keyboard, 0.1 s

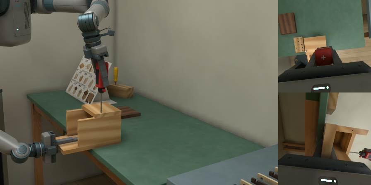R -248 590 1395, 85 0 52, 1 -100 -1, 18. L -143 309 1376, 21 97 15, 56 0 -83, 42. Base. Camera 599, 1 25 97, 100 -3 0

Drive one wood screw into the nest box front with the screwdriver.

R> x18 L> x11
